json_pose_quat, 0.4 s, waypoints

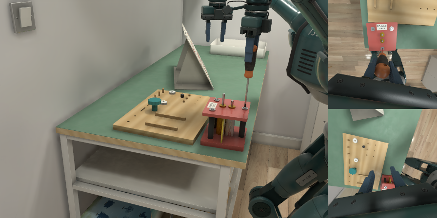R 400 -262 1091, -1 0 -100, -97 -26 1, 44. L 279 9 1090, 0 -1 -100, -35 -94 1, 32. Base. Camera 351 989 1310, 18 -90 -39, -98 -20 1
{"right": {"position": [0.400, -0.262, 1.091], "rotation": [0.003, 0.793, -0.609, -0.002], "gripper": 0.044}, "left": {"position": [0.279, 0.009, 1.090], "rotation": [0.004, 0.984, -0.177, 0.001], "gripper": 0.032}, "base": [0.000, 0.000, 0.000]}

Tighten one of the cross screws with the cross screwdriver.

{"right": {"position": [0.401, -0.262, 1.091]}, "left": {"position": [0.280, 0.008, 1.086], "rotation": [0.002, 0.845, -0.534, 0.000], "gripper": 0.000}}
